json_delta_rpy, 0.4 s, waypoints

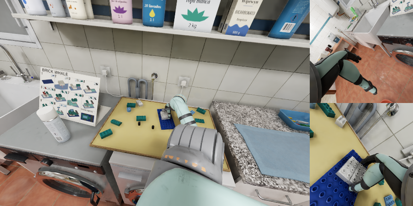R 190 -666 888, 0 0 -100, 52 -85 0, 64, tips 12 1 105, 20 78 105, 6 78 105. L 541 148 1095, 0 0 -100, -100 0 0, 81, tips 13 10 103, 18 -89 104, 3 -90 105. Base. Head -66 36. Camera 69 -81 1432, 28 -74 -61, -91 -41 7

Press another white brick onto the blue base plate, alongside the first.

{"right": {"position": {"x": -18.9, "y": 29.9, "z": 25.0}, "rotation": {"roll": 3.1, "pitch": 1.5, "yaw": 0.0}, "grip": 0.89, "thumb": {"thumb_x": 0.0, "thumb_y": -3.8, "thumb_z": 0.0}, "index": {"index_x": 0.0, "index_y": 4.1, "index_z": 0.0}, "middle": {"middle_x": 0.0, "middle_y": 4.0, "middle_z": 0.0}}, "left": {"position": {"x": 0.3, "y": 0.2, "z": -0.4}, "rotation": {"roll": 0.0, "pitch": -0.1, "yaw": 0.0}}}
